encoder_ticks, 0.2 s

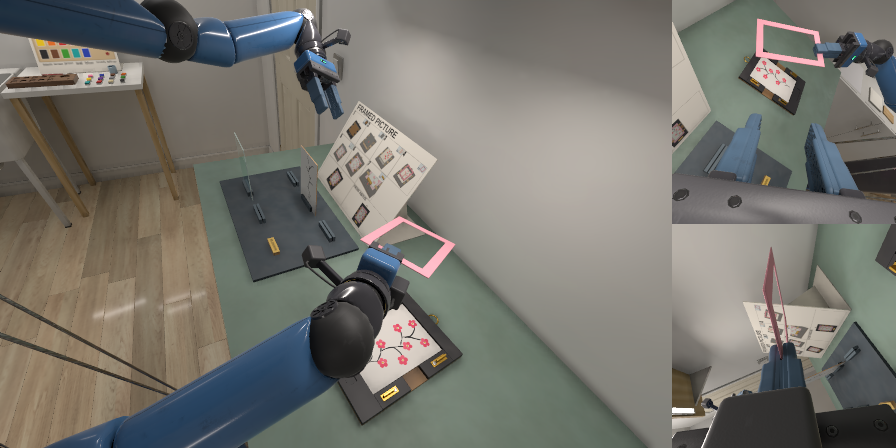R joints 15 -13 118 50 -49 45, 541 -208 252, 88 36 -30, -31 -3 -95, 1. L joints 6 65 28 53 -112 110, 683 115 366, -26 -78 -58, -90 -1 43, 44. Torso joints 827. Base. Camera 215 -399 624, 54 54 -65, 74 -67 5
2222,1904,3393,2613,1487,2559,1,2119,2791,2368,2654,773,3295,44,827,0,0,2048

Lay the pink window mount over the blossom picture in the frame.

2145,1851,3424,2415,1582,2754,0,2153,2758,2433,2580,764,3200,44,827,0,0,2048
